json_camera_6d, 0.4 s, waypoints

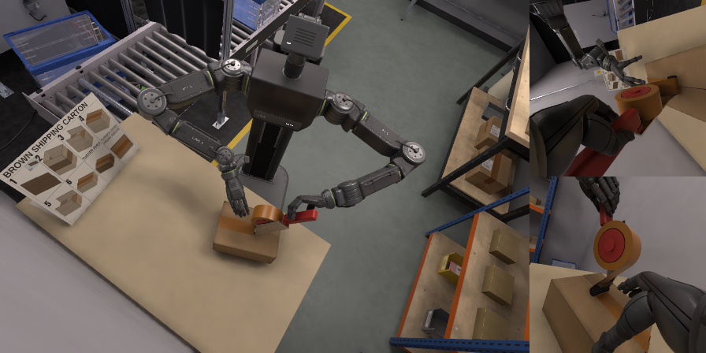R -80 103 1116, 19 66 72, 25 68 -69, 81, tips 13 -10 103, 18 88 105, 3 90 105, -11 90 103, -23 88 86. L 97 140 966, -58 81 -2, 81 58 -12, 12, tips 24 -29 103, 16 -57 106, 3 -49 104, -10 -43 100, -23 -47 92. Base. Camera 1972, 18 -47 -87
{"right": {"position": [-0.080, 0.103, 1.116], "rotation": [0.949, -0.313, 0.037, 0.251, 0.678, -0.691], "gripper": 0.081, "thumb": [0.013, -0.010, 0.103], "index": [0.018, 0.088, 0.105], "middle": [0.003, 0.090, 0.105], "ring": [-0.011, 0.090, 0.103], "little": [-0.023, 0.088, 0.086]}, "left": {"position": [0.097, 0.140, 0.966], "rotation": [0.087, 0.085, 0.993, 0.808, 0.577, -0.120], "gripper": 0.012, "thumb": [0.024, -0.029, 0.103], "index": [0.016, -0.057, 0.106], "middle": [0.003, -0.049, 0.104], "ring": [-0.010, -0.043, 0.100], "little": [-0.023, -0.047, 0.092]}, "base": [0.000, 0.000, 0.000]}

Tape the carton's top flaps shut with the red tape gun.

{"right": {"position": [-0.129, 0.135, 1.090], "rotation": [0.822, -0.412, 0.393, 0.568, 0.548, -0.614], "gripper": 0.081, "thumb": [0.013, -0.010, 0.103], "index": [0.017, 0.090, 0.104], "middle": [0.003, 0.090, 0.105], "ring": [-0.011, 0.090, 0.102], "little": [-0.023, 0.087, 0.086]}, "left": {"position": [0.130, 0.149, 0.969], "rotation": [0.102, 0.100, 0.990, 0.807, 0.573, -0.141], "gripper": 0.001, "thumb": [0.012, -0.064, 0.081], "index": [0.016, -0.026, 0.092], "middle": [0.004, -0.041, 0.100], "ring": [-0.010, -0.043, 0.100], "little": [-0.023, -0.047, 0.092]}, "base": [0.000, 0.000, 0.000]}
